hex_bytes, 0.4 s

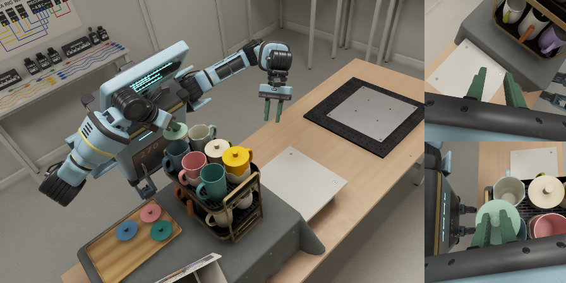R -232 651 761, 34 83 44, 78 1 -62, 17. L 94 784 888, -23 82 -53, -92 0 40, 31. Base. Camera 1237, -11 69 71, 99 16 0

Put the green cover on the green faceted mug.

A099889F3800800800FFF800800800800800800B74800800800
